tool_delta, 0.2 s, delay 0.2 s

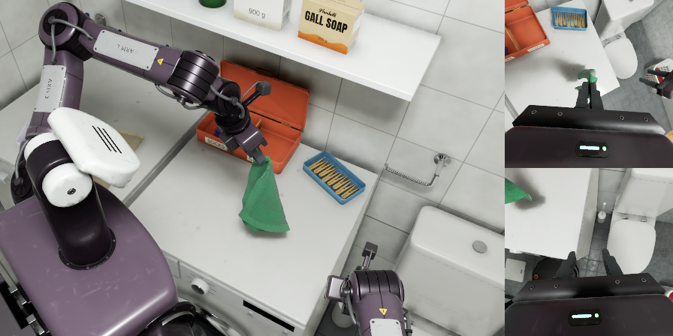R 257 957 482, 8 90 44, 97 2 -23, 50. L 51 766 712, 42 90 10, 51 -14 -85, 3. Base. Camera 1118, 4 75 66, 100 -5 0

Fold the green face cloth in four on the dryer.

R500500500 L495600494491495499497 B500500500
